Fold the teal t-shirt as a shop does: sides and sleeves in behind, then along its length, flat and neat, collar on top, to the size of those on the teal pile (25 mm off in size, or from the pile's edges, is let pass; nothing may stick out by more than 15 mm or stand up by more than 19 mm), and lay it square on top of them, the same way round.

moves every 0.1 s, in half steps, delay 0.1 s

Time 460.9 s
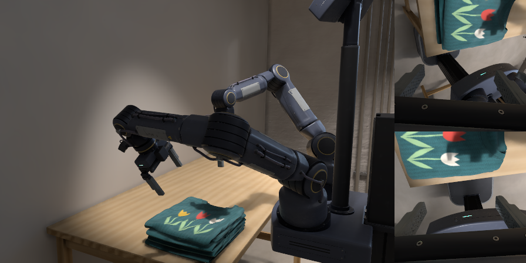C509 R530579545509599495549500587109e582504599 L482581498546582534540447575110e519535433

R502452491498498496500
R501462493498498496500
R502476497
hold
R504498501
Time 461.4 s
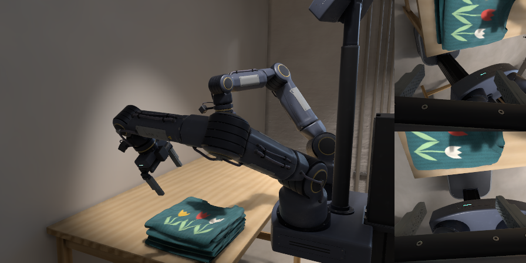C509 R529567543512599494548500588109e583503597 L482581498545582534540447575110e519535433

hold
L503500502
L501508511499500502500
L500516523496500505497e485510509
L499522533495500506500
L501524537495500506500
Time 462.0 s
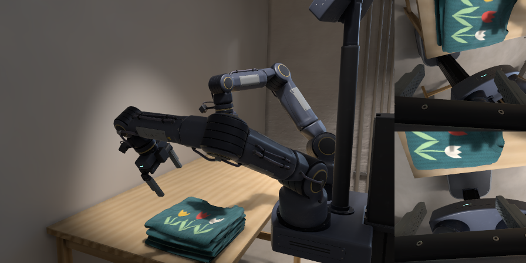C509 R529567543512599494548500588109e583502597 L481583500544583533541448575110e518536433

L502528540495500506500
L498530544495500509500
L497532549494500511494
L498534550493500509491
L499534553493500509500
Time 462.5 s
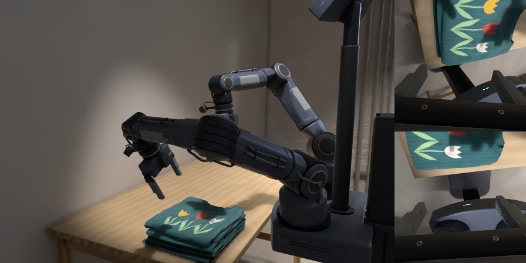C509 R529567543512599494548500588109e583502597 L480591511539588529544455578101e513537439

L499536556494502511495e473514534
L498536560493502512500e472516539
L497534559493502512496
L497534559493502512500
L497534562493502512495
